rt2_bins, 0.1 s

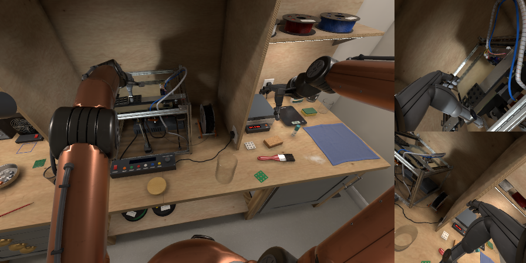R 493 -338 498, 5 17 -98, 100 -5 5, 81, tips 13 -31 89, 18 110 89, 3 111 91, -11 111 88. L 744 163 459, 24 0 -97, -97 1 -24, 81, tips 13 10 103, 18 -89 104, 3 -90 105, -11 -90 102. Camera 60 -13 870, 69 -11 -72, -16 -99 0

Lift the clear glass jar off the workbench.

0 126 128 111 140 124 123 0 128 128 128 128 128 128 128 128 128 128 128 128 137 129 122 129 126 127 0 128 128 128 128 128 128 128 128 128 128 128 128
